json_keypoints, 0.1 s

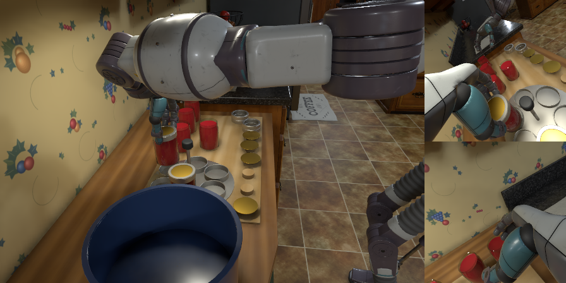R 783 82 148, 35 73 -58, 90 -43 0, 78, tips 21 9 153, 30 107 154, 6 107 154. L 732 473 174, 1 -2 -100, -21 98 -2, 59, tips 21 -19 153, 35 -97 155, 9 -98 155. Base. Camera 312 1083 551, 36 -79 -50, -92 -40 -4
{"right": {"points": [740.6, -5.8, 217.7, 738.6, 103.1, 147.5, 826.6, 60.9, 147.5], "thumb": [21.4, 9.0, 153.2], "index": [30.3, 106.8, 154.5], "middle": [5.7, 107.2, 154.5]}, "left": {"points": [730.4, 474.8, 293.6, 723.3, 511.2, 172.9, 740.0, 434.5, 174.4], "thumb": [21.0, -18.5, 153.2], "index": [35.1, -96.9, 154.6], "middle": [8.8, -98.0, 154.6]}, "base": [0.0, 0.0, 0.000]}

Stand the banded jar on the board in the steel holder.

{"right": {"points": [740.3, -5.9, 218.0, 738.4, 103.0, 147.9, 826.4, 60.9, 147.9], "thumb": [21.2, 9.3, 153.2], "index": [30.3, 106.6, 154.5], "middle": [5.7, 107.1, 154.5]}, "left": {"points": [724.4, 515.9, 271.7, 715.2, 544.2, 151.2, 738.4, 485.2, 152.2], "thumb": [23.7, -48.7, 147.0], "index": [32.6, -82.0, 152.3], "middle": [9.9, -82.8, 150.9]}, "base": [0.0, 0.1, 0.000]}
